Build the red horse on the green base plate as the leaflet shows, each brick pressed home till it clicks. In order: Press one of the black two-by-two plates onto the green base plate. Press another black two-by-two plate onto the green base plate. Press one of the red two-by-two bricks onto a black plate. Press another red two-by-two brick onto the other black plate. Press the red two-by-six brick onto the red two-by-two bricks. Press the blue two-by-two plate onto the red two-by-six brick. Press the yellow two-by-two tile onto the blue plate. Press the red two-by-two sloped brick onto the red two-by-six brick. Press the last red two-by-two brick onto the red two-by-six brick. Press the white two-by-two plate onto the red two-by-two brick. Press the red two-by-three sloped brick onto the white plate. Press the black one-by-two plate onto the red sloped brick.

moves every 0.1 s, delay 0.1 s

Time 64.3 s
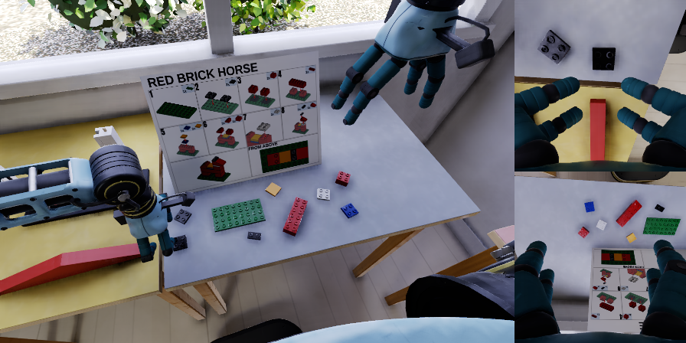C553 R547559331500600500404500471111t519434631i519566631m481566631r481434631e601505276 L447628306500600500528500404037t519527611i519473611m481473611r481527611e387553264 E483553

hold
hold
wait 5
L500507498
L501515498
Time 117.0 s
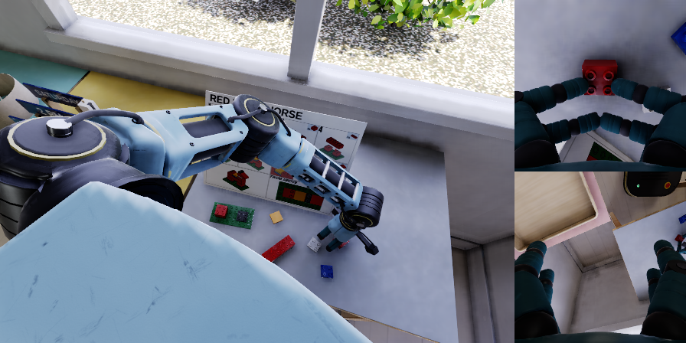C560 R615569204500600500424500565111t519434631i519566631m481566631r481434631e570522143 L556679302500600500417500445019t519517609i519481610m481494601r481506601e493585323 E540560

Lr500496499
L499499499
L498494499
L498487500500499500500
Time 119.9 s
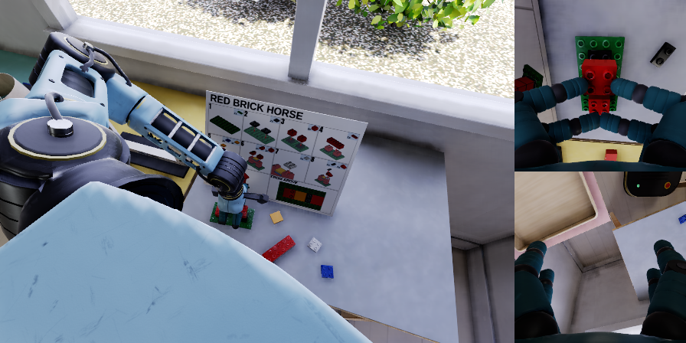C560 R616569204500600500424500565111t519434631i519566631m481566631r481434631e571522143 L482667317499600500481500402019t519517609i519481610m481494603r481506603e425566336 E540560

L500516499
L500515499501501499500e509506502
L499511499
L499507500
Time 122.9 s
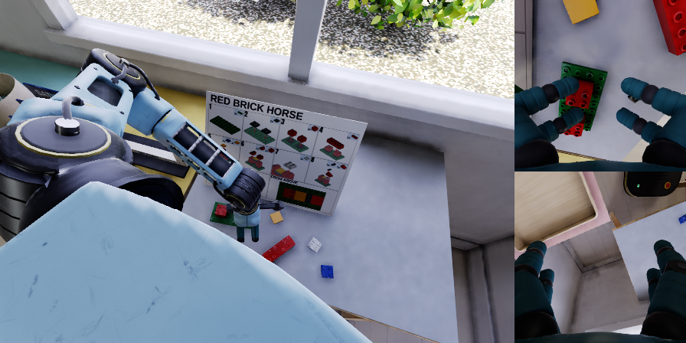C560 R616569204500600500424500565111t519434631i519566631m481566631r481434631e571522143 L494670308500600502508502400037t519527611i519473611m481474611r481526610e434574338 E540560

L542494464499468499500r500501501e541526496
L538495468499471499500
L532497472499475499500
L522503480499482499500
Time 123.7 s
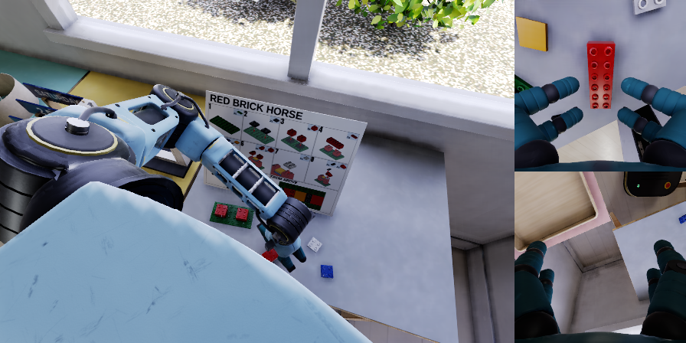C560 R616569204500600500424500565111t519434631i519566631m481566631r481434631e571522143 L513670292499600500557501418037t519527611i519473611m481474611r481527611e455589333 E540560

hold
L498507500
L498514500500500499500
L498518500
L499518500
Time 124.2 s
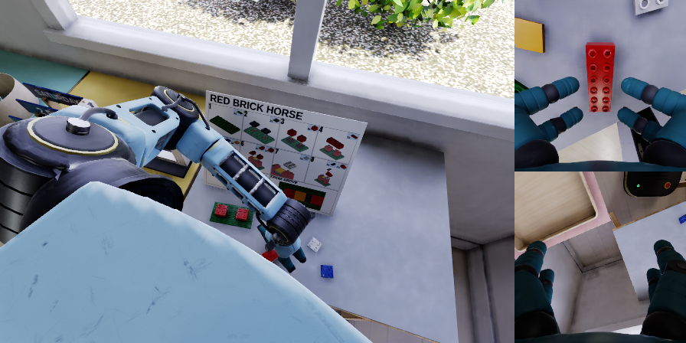C560 R616569204500600500424500565111t519434631i519566631m481566631r481434631e571522143 L513672292500600500557500418037t519527611i519473611m481474611r481527611e455590333 E540560

L499515500
L499512499
L499507499
hold
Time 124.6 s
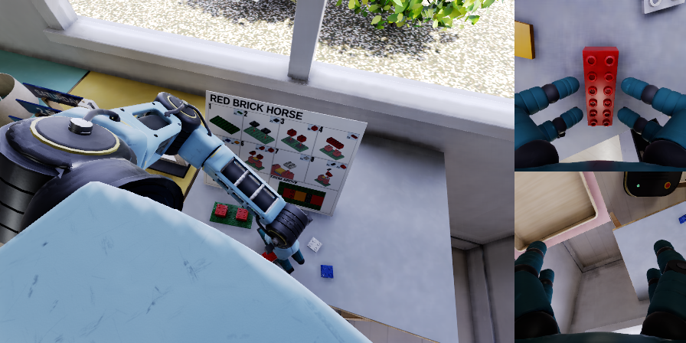C560 R616569204500600500424500565111t519434631i519566631m481566631r481434631e571522143 L513678292500600500557500418037t519527611i519473611m481474611r481527611e456592331 E540560

L499501500
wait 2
Lt500496498i500504498m500504498r500496498
Lt500490498i500510498m500510498r500490498
Lt500490499i500510498
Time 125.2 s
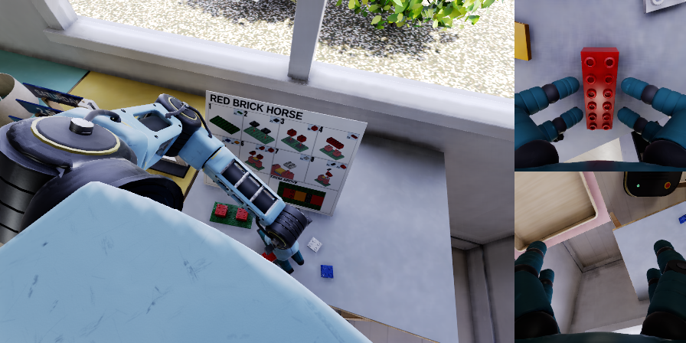C560 R616569204500600500424500565111t519434631i519566631m481566631r481434631e571522143 L513679291500600500557500418036t519526611i519473611m481474611r481526611e456592331 E540560

Lt500494500i500509499m500506500r500494499
Lt500499500i500506499m500503500r500494499
Lt500496498i500505497m500505497r500495497
Lt500496497i500505496m500506496r500494496
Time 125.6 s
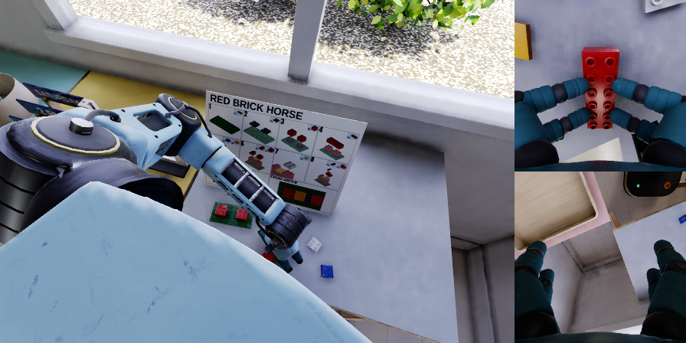C560 R616569204500600500424500565111t519434631i519566631m481566631r481434631e571522143 L514679291500600500557500418020t519518609i519482610m481482609r481518609e456592331 E540560

Lt500495497i500506496
L499500500i500507496m500507496r500493496
L499499500t500495496i500508495m500508495r500493495
L498497500t500494496m500509495r500492495
L497491501500501500500
L493485504500503500500t500493496i500510494m500510494r500491495
L483481512500510500500m500511493r500490494
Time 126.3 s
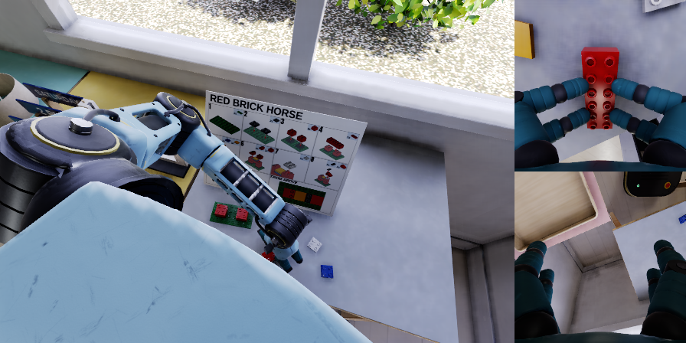C560 R616569204500600500424500565111t519434631i519566631m481566631r481434631e571522143 L513677292500600500556500417020t519518609i519482610m481482609r481518609e456591331 E540560

L471481522500518500500t500493495i500511492m500511492
L458479532500527500500t500492495i500512492m500512492r500489493
L450478538500533500500
L447477540500535500500t500491494i500513491m500513491r500488492
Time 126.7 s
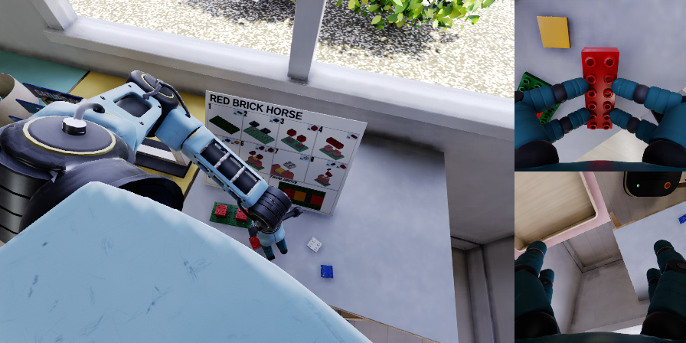C560 R616569204500600500424500565111t519434631i519566631m481566631r481434631e570522143 L503670300501600500535500407019t519518609i519482609m481482609r481518609e446583336 E540560

L448478539500535500500
L453480535500531501500i500514491m500514490r500487491
L460484529500527501500t500490493i500515490m500515489r500486490
L471494521500520501500
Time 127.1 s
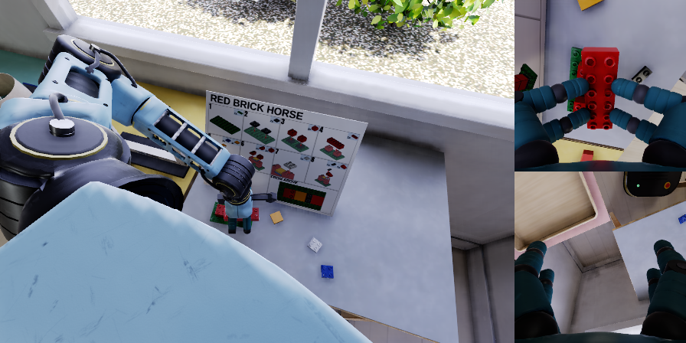C560 R616569204500600500424500565111t519434631i519566631m481566631r481434631e571522143 L486662313501600500496500400019t519518609i519482609m481482609r481518609e427568337 E540560

L482504513500513501500t500489493i500516489m500516488r500485490
L490507507t500489492i500516488m500517487r500484489
hold
Lt500488492i500517487m500518486r500483488
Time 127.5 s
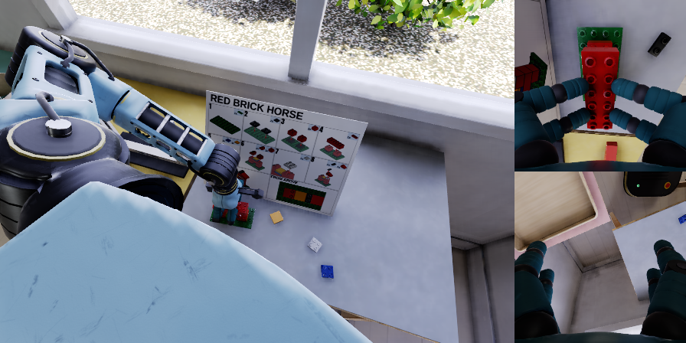C560 R616569204500600500424500565111t519434631i519566631m481566631r481434631e571522143 L480663318500600500480500402019t519518609i519482609m481482609r481518609e420563334 E540560

hold
hold
L500507499
L500513499
L500516499
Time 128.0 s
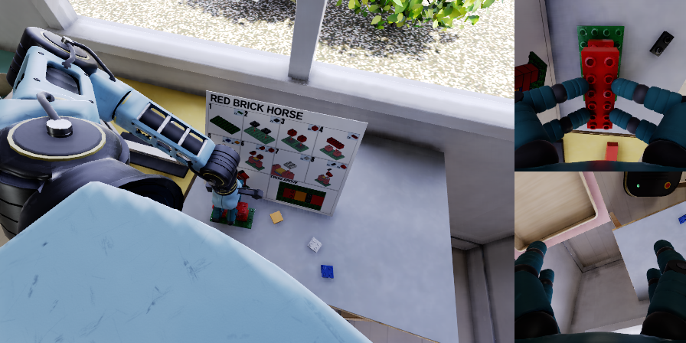C560 R616569204500600500424500565111t519434631i519566631m481566631r481434631e571522143 L480664318500600500481500402019t519518609i519482609m481482609r481518609e420563334 E540560

L500514499
L500510499
L499506499
L499504499
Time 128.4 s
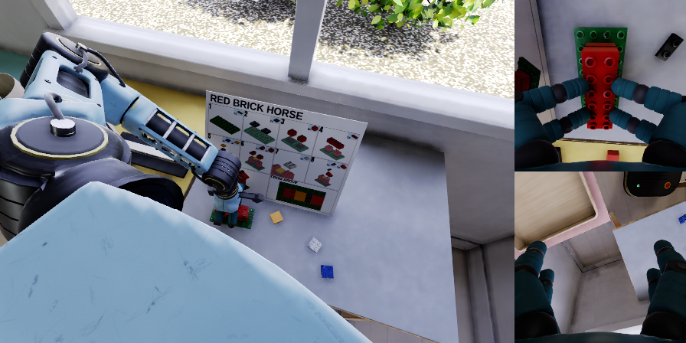C560 R616569204500600500424500565111t519434631i519566631m481566631r481434631e571522143 L480669318500600500481500402019t519518609i519482609m481482609r481518609e422566335 E540560

L499503500
L499503500
L499503500
L499505500
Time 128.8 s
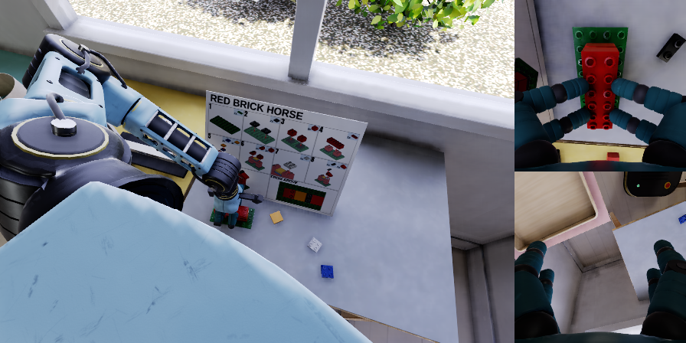C560 R616569204500600500424500565111t519434631i519566631m481566631r481434631e571522143 L480670318500600500481500402019t519518609i519482609m481482609r481518609e423566335 E540560

L499507500e505502502
L499509500e506502503
L499511500t500488491i500518486r500483486
L499513500
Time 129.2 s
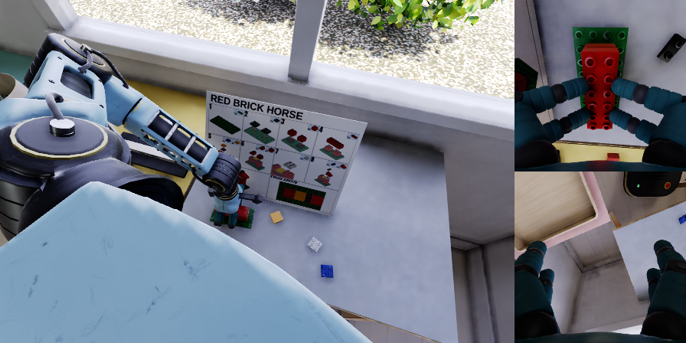C560 R616569204500600500424500565111t519434631i519566631m481566631r481434631e571522144 L480671319500600500481500402019t519518609i519482609m481482609r481518609e424566336 E540560

L499512500
L499512500
L499512500500500500500
hold
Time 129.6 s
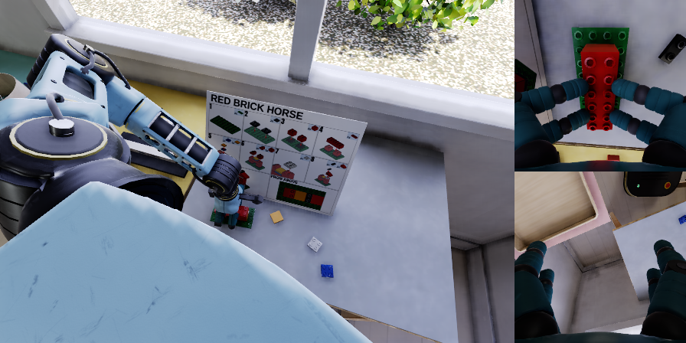C560 R616569205500600500424500565111t519434631i519566631m481566631r481434631e571522144 L480671319500600500481501402020t519518608i519482608m481482608r481518608e424567337 E540560

hold
hold
L499505500t500494497i500510495m500510495r500491495
L499500500t500500501i500500501m500500501r500500501
L500498500t500502500i500498500m500498500r500502500
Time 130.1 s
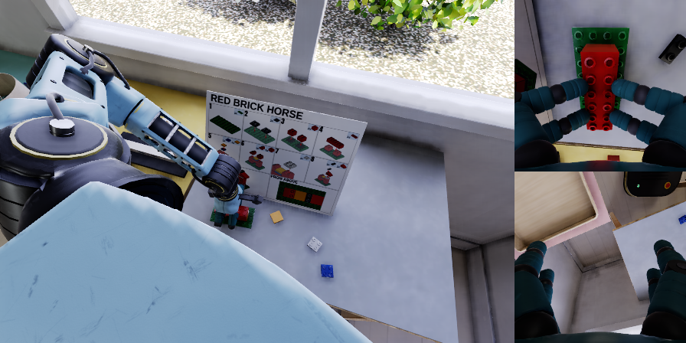C560 R616569204500600500424500565111t519434631i519566631m481566631r481434631e571522144 L480671318501600501481501402020t519518608i519481608m481481608r481518608e424567336 E540560

L500498500t500505500i500495500m500495500r500505500
L500497500t500508502i500492502m500492502r500508502
L499495499t500507503r500507503
L500487498500498500500m500496503
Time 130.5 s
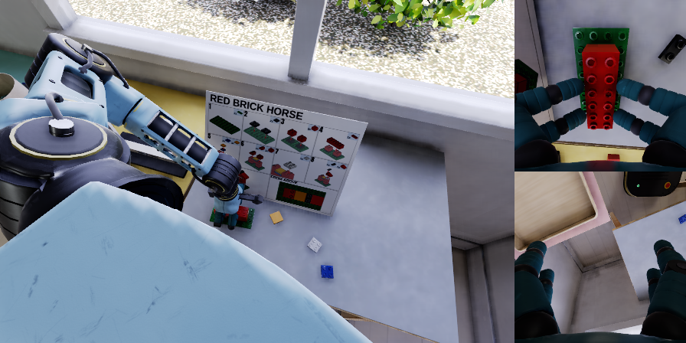C560 R616569204500600500424500565111t519434631i519566631m481566631r481434631e571522143 L480670318500600500481500402031t519524609i519476609m481476609r481523609e424566335 E540560

L505479496500493500500i500498502
L519479487500483500500i500499501m500499501
L533486477500473500500
L545496468500466500500r500501500
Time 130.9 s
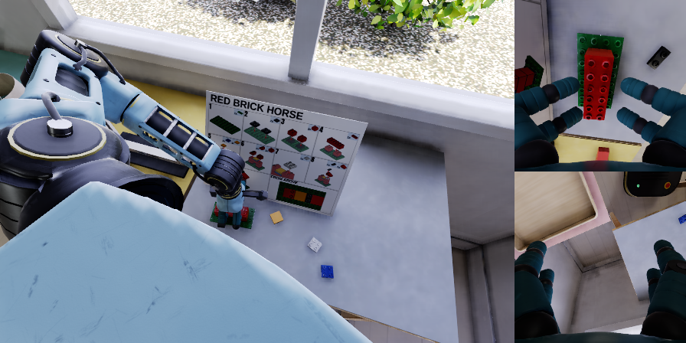C560 R616569204500600500424500565111t519434631i519566631m481566631r481434631e571522143 L484664315500600500493500400036t519526611i519473611m481474611r481526611e423565335 E540560

L552502464500463500500
L554506462500462500500e557537503
L555507462500462499500e557537496
L554507462500461499500e555536489
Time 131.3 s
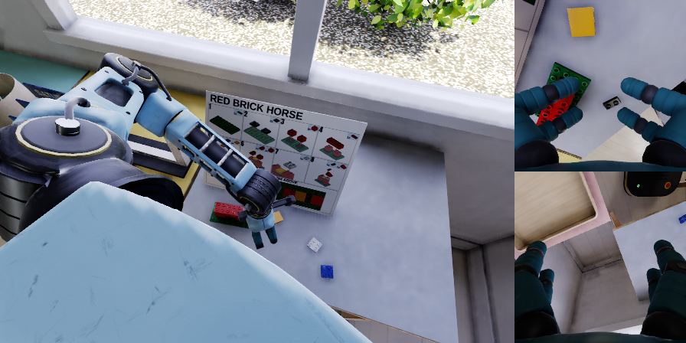C560 R616569204500600500424500565111t519434631i519566631m481566631r481434631e571522143 L501665303499600501537501407037t519526611i519473611m481473611r481527611e439576338 E540560

L554506462500461499500e553536483
L553506462500461499500
L553506462500462499500
L553506462500462499500
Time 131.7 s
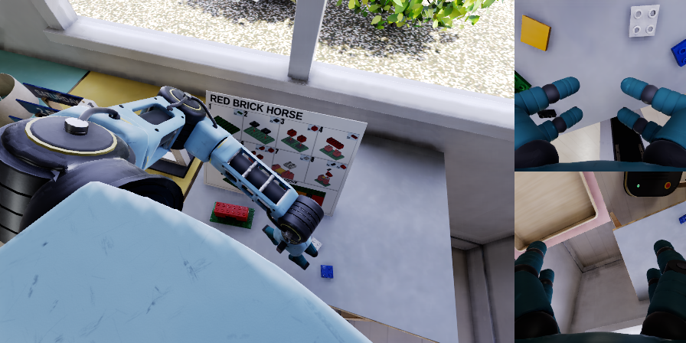C560 R616569204500600500424500565111t519434631i519566631m481566631r481434631e570522143 L521668290499600500576501434037t519526611i519473611m481473611r481527611e459589333 E540560

L552506463500463499500
L547506466500466499500
L541506471500470499500
L529510480500477499500
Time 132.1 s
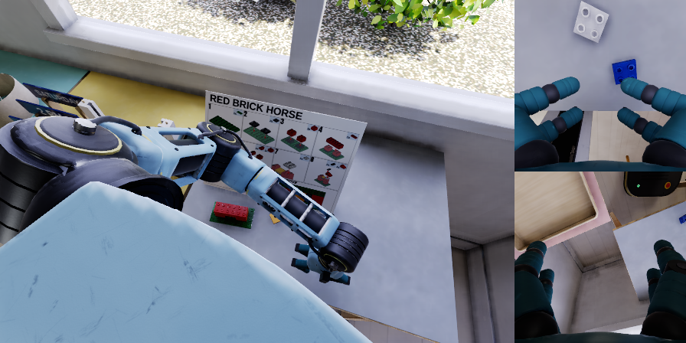C560 R616569204500600500424500565111t519434631i519566631m481566631r481434631e570522143 L539670277499600500596501473037t519526611i519473611m481473611r481527611e475599320 E540560

L518513488500485498500
L508511495500492498500
hold
hold
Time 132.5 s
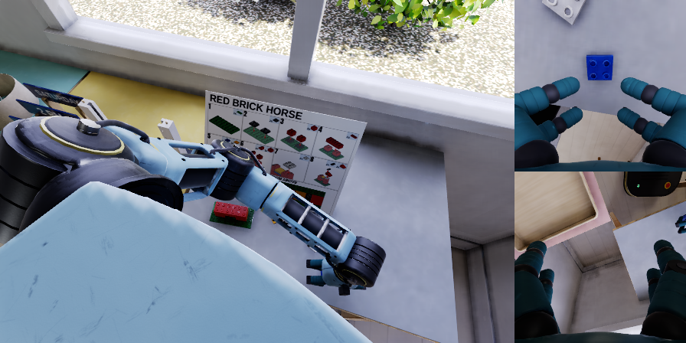C560 R615569205500600500424500565111t519434631i519566631m481566631r481434631e570522143 L545674273499600500600501491037t519526611i519473611m481473611r481527611e482602312 E540560

hold
hold
hold
L499507500501500500500
L498513500
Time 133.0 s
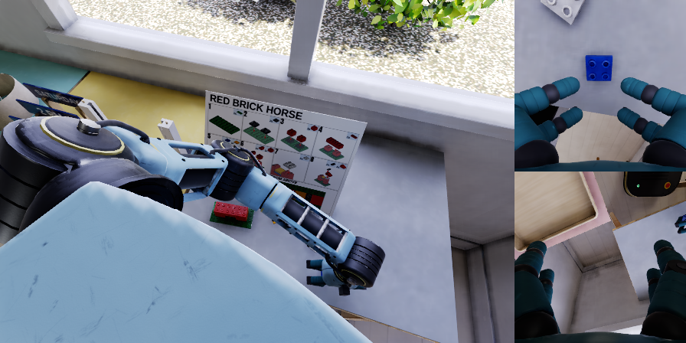C560 R615569204500600500424500565111t519434631i519566631m481566631r481434631e570522143 L546674273500600500600500491037t519526611i519473611m481473611r481527611e482602312 E540560

L498517500
L498517499
L498515499
L498512500
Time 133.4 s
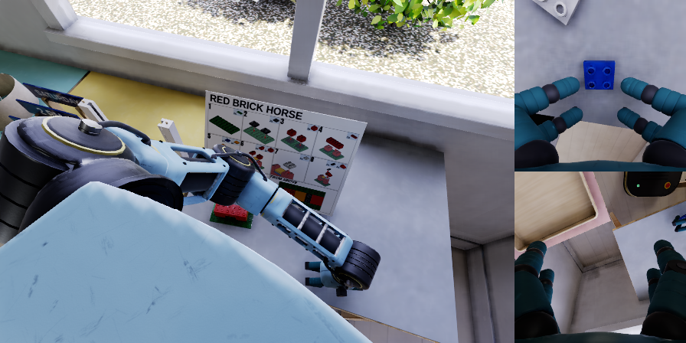C560 R615569204500600500424500565111t519434631i519566631m481566631r481434631e570522143 L545680273500600500600500491037t519526611i519473611m481473611r481527611e482603310 E540560

hold
L499503500
hold
hold
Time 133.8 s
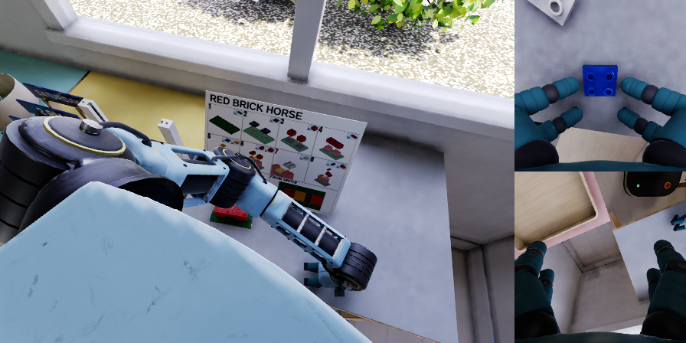C560 R615569204500600500424500565111t519434631i519566631m481566631r481434631e570522143 L545682273500600500600500491037t519526611i519473611m481473611r481527611e482604309 E540560

hold
L499499500t500496498i500504498m500504498r500496498
Lt500490498i500510498m500510498r500490498
Lr500490498
Li500506499m500506499r500494499
Lt500495500i500506500m500506500r500495500
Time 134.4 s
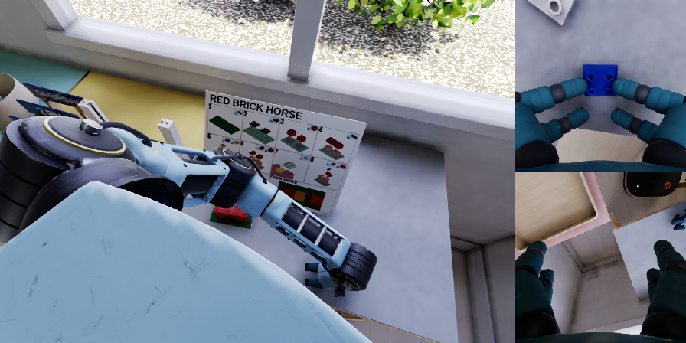C560 R615569204500600500424500565111t519434631i519566631m481566631r481434631e570522143 L545682273500600500600500491020t519518609i519481609m481481610r481518609e482604309 E540560

Lt500499500i500501500m500501500r500499500
Lt500495496i500508495m500507495r500494496
Lt500491493i500514490m500512491r500488492
Lt500488490i500518485m500515487r500485488
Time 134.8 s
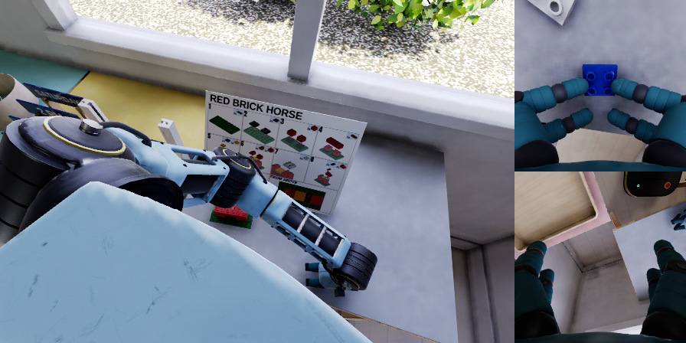C560 R615569204500600500424500565111t519434631i519566631m481566631r481434631e570522143 L545682273500600500600500491019t519518609i519482610m481486607r481514607e482604309 E540560

Lt500488491i500518486m500510492r500489492
Lt500487491i500520485m500506497r500494496
L499499500m500504499r500495498
L499497500
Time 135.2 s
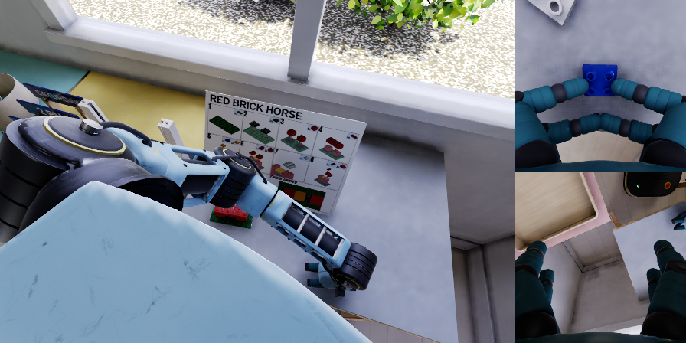C560 R615569204500600500424500565111t519434631i519566631m481566631r481434631e570522143 L545682273500600500600500491019t519517609i519482610m481495602r481506602e482604309 E540560

L497491501
L494485504500498500500
L483483512500490500500
L471484520500481500500
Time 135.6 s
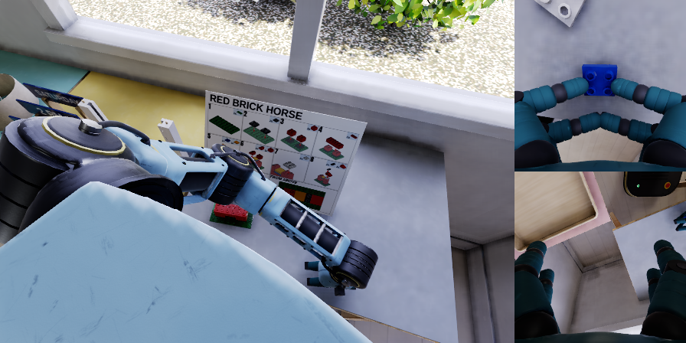C560 R615569204500600500424500565111t519434631i519566631m481566631r481434631e570522143 L544679274500600500600500493019t519517609i519481610m481494603r481506603e481603311 E540560

L458485529500473500500
L451484535500467500500
L446483538500464500500
L445483539500463501500
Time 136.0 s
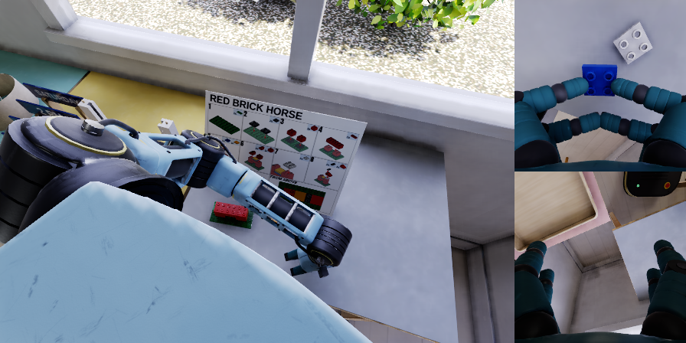C560 R615569204500600500424500565111t519434631i519566631m481566631r481434631e570522143 L531673284501600500597499526019t519517609i519481610m481494603r481506603e467602319 E540560

L445483539500463501500
L445483540500463501500
L445483540500463501500
L444483539500463501500
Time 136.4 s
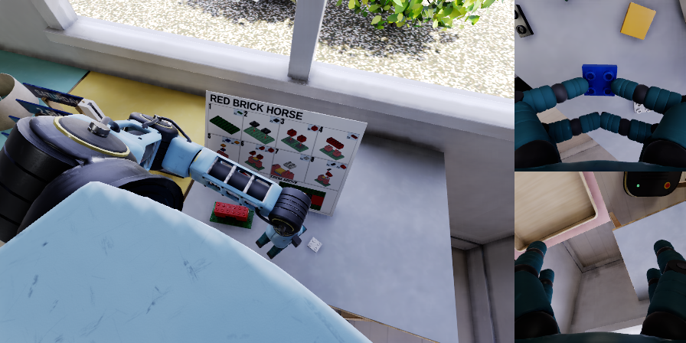C560 R616569204500600500424500565111t519434631i519566631m481566631r481434631e571522143 L512667297501600500576499565019t519517609i519481610m481494603r481506603e445597325 E540560

L446483538500464501500
L448483536500466501500
L454485532500469501500
L460489527500473501500
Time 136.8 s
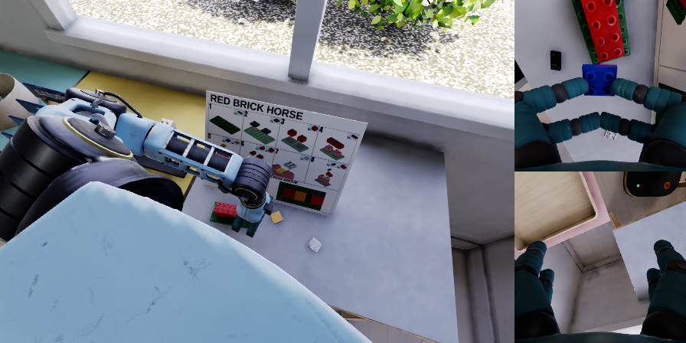C560 R616569204500600500424500565111t519434631i519566631m481566631r481434631e571522143 L494660311500600500542500591019t519517609i519481610m481494603r481506603e425584328 E540560

L471498520500481501500
L482507513500488500500
L491508506
L496505502
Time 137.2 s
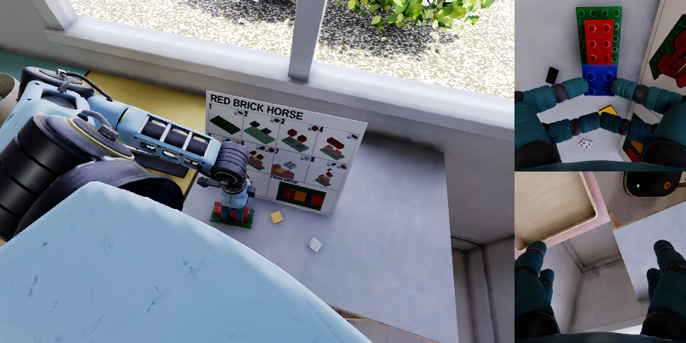C560 R616569204500600500424500565111t519434631i519566631m481566631r481434631e571522143 L485660317500600500520500598019t519517609i519481610m481494603r481506603e416574327 E540560

Lt500488492r500496497
L500500500501500501500
hold
hold
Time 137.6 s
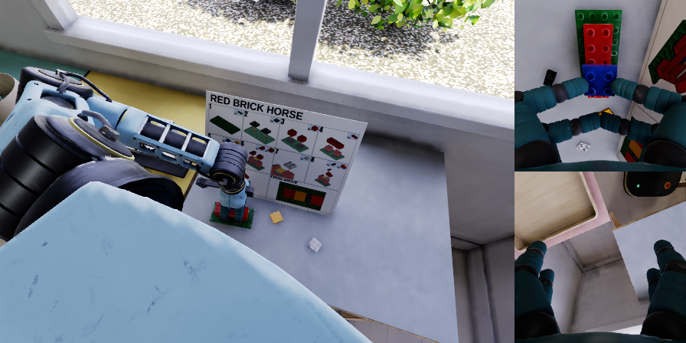C560 R616569204500600500424500565111t519434631i519566631m481566631r481434631e571522143 L484661318500600501520500598019t519517609i519482610m481494603r481506603e416574327 E540560

hold
L499507499498500500500
L498514498497499500500
L498517498
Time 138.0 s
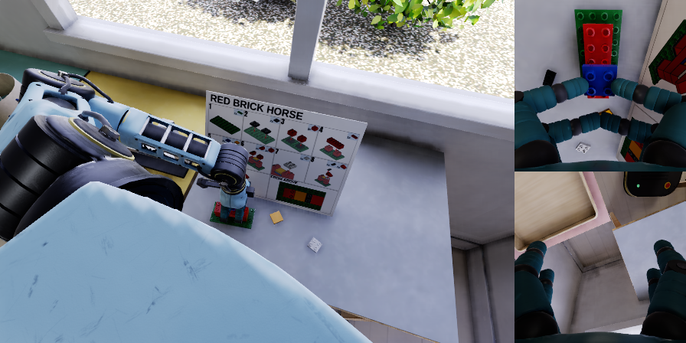C560 R616569204500600500424500565111t519434631i519566631m481566631r481434631e571522143 L484662318499600500519501598019t519517609i519482610m481494603r481506603e416574327 E540560

L499515499
L500510499
L499507499
L499504499
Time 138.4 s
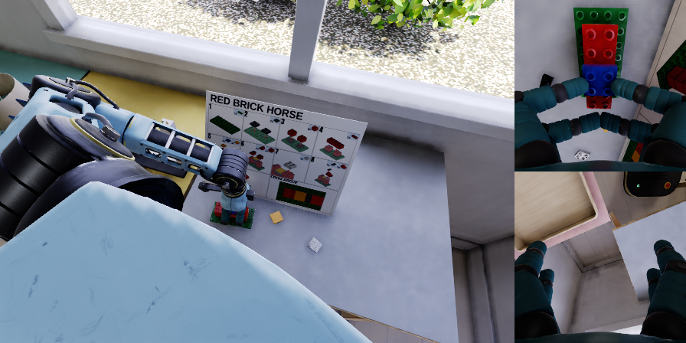C560 R616569204500600500424500565111t519434631i519566631m481566631r481434631e571522143 L484667317499600498519502598019t519517609i519482610m481494603r481506603e417577326 E540560

L499504499
L499503500
L499503500
L499504500
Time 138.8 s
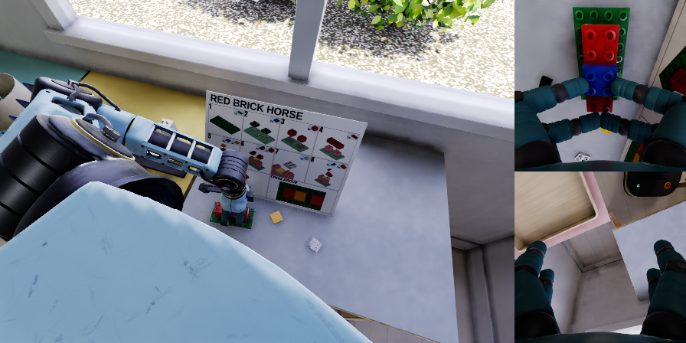C560 R616569204500600500424500565111t519434631i519566631m481566631r481434631e571522143 L484668317499600498519502598019t519517609i519482610m481494603r481506603e417578326 E540560

L499506500
L499507500
L499508500t500488493i500520483m500505497
L499508500
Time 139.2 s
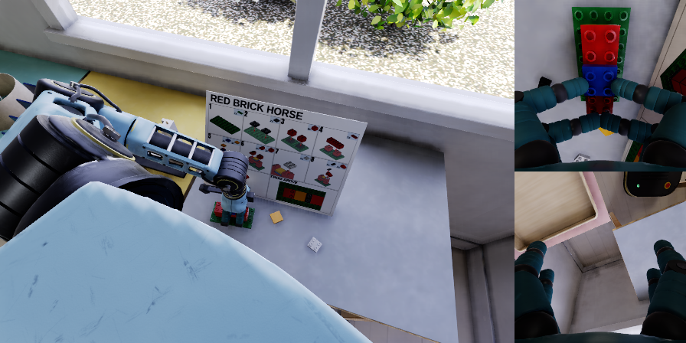C560 R616569204500600500424500565111t519434631i519566631m481566631r481434631e571522143 L484669318499600498519502598019t519517609i519482610m481494603r481506603e418578326 E540560

L499509500
Lt500487491i500520486r500495496
hold
hold
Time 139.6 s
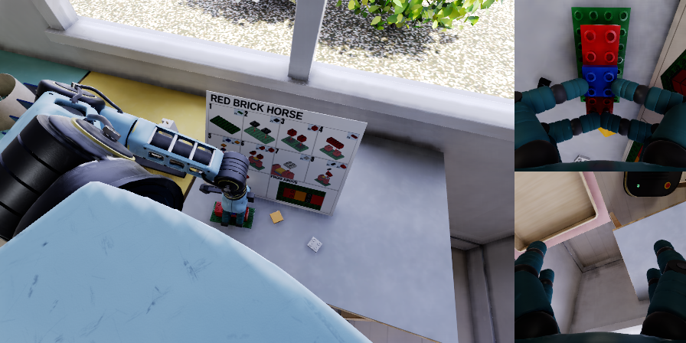C560 R616569204500600500424500565111t519434631i519566631m481566631r481434631e571522144 L484670318499600499519502598012t519514607i519486606m481495603r481506603e418579327 E540560

Lt500490495i500515491m500506496r500494496
L499503501t500494497i500510494m500504498r500496498
L499499501t500502501i500501500m500494503r500505503
L499496501t500512505i500489505m500483507r500517507
L499495501t500515506i500485506m500479508r500520507
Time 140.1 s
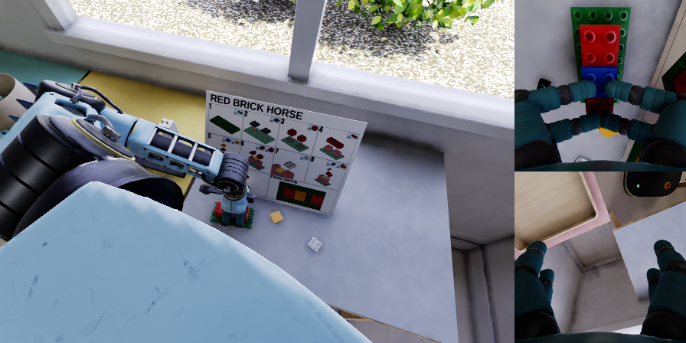C560 R616569204500600500424500565111t519434631i519566631m481566631r481434631e571522143 L484670317499600499519502598007t519512606i519488605m481494604r481506604e418579326 E540560

L502491500499502500500t500516505i500482506m500483505r500517505
L507487498500505500500i500486504
L517486496500512499500t500503500i500495501
L528492494500522499500t500500499i500500499
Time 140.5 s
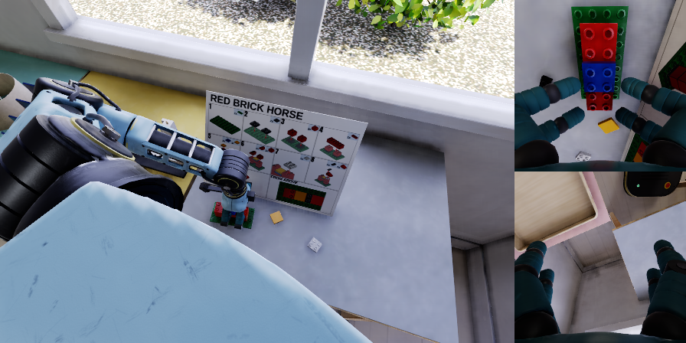C560 R616569204500600500424500565111t519434631i519566631m481566631r481434631e571522143 L485667317499600498521502598038t519527611i519473611m481475611r481525611e418578326 E540560

L537498494500530499500t500499500i500501499
L541501493500535499500t500500501
L542501493501536499500t500500501e537521506
L541501492501536499500e539517506
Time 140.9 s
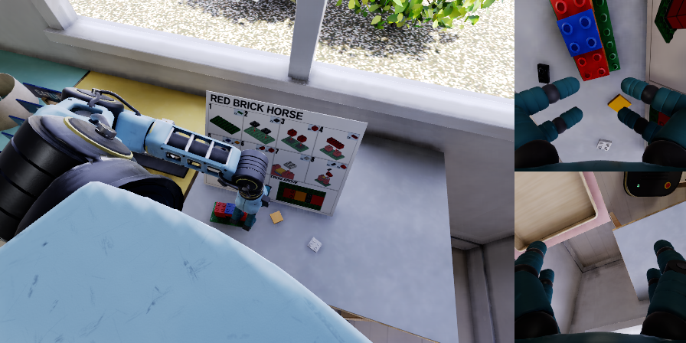C560 R616569204500600500424500565111t519434631i519566631m481566631r481434631e571522143 L497665315499600498551502586037t519526611i519473611m481473611r481527611e426585328 E540560

L539504493501535499500
L536510493501534499500
L527516495501530499500
L516520496501522499500
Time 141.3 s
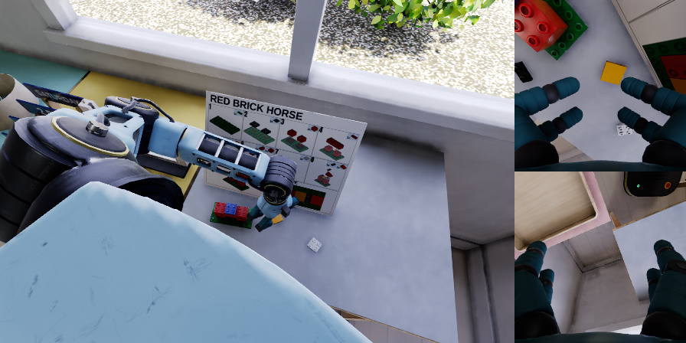C560 R616569204500600500424500565111t519434631i519566631m481566631r481434631e571522143 L511668313499600499582501557037t519527612i519473611m481473611r481527611e439591329 E540560

L506518498501513499500
L501511499500506499500
hold
L499501500
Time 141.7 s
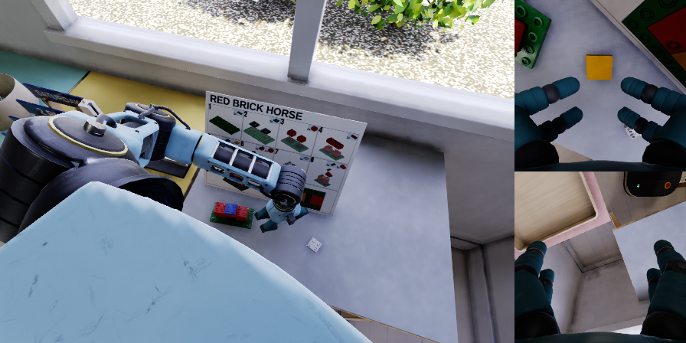C560 R616569204500600500424500565111t519434631i519566631m481566631r481434631e570522143 L515674312499600500592501538037t519527612i519473611m481473611r481527611e445593328 E540560

hold
hold
L499506500501500499500
L498513500
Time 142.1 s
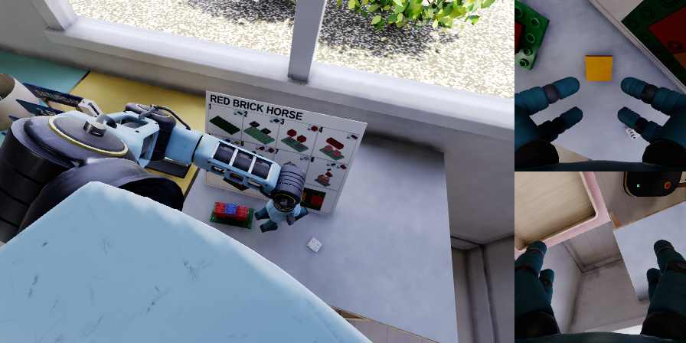C560 R616569204500600500424500565111t519434631i519566631m481566631r481434631e571522143 L515674312500600499593500538037t519527612i519473611m481473611r481527611e445593328 E540560

L498518500
L498517499
L499515499
L499511499
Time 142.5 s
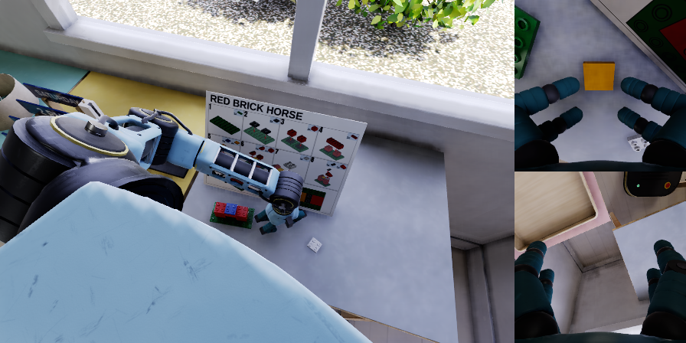C560 R616569204500600500424500565111t519434631i519566631m481566631r481434631e571522143 L515680312500600500593500538037t519527612i519473611m481473611r481527611e446595327 E540560

L499507500
hold
hold
hold
